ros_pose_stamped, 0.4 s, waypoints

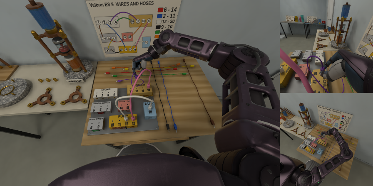R 465 -21 142, -54 26 -80, 43 90 0, 2, tips 14 28 104, 14 47 106, 6 38 53, -9 36 47, -18 35 43. Base. Head -5 57. Camera 121 -8 517, 54 -4 -84, -8 -100 0
pose: {position: {x: 0.4650, y: -0.0210, z: 0.1420}, orientation: {x: -0.209, y: -0.926, z: -0.069, w: 0.306}}
gripper: {position: 0.0020}
thumb: {thumb_x: 0.0142, thumb_y: 0.0277, thumb_z: 0.1041}
index: {index_x: 0.0136, index_y: 0.0469, index_z: 0.1056}
middle: {middle_x: 0.0056, middle_y: 0.0378, middle_z: 0.0530}
ring: {ring_x: -0.0088, ring_y: 0.0357, ring_z: 0.0471}
little: {little_x: -0.0183, little_y: 0.0351, little_z: 0.0430}
base: {forward: 0.0000, left: 0.0000, turn_left: 0.000}
head: {pan: -0.084, tilt: 0.999}

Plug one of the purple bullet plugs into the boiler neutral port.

pose: {position: {x: 0.4513, y: -0.0151, z: 0.1123}, orientation: {x: -0.186, y: -0.918, z: -0.068, w: 0.343}}
gripper: {position: 0.0003}
thumb: {thumb_x: 0.0152, thumb_y: 0.0427, thumb_z: 0.0991}
index: {index_x: 0.0163, index_y: 0.0325, index_z: 0.0991}
middle: {middle_x: 0.0055, middle_y: 0.0378, middle_z: 0.0530}
ring: {ring_x: -0.0089, ring_y: 0.0358, ring_z: 0.0468}
little: {little_x: -0.0180, little_y: 0.0351, little_z: 0.0430}
base: {forward: -0.0001, left: 0.0002, turn_left: 0.000}
head: {pan: -0.086, tilt: 0.999}
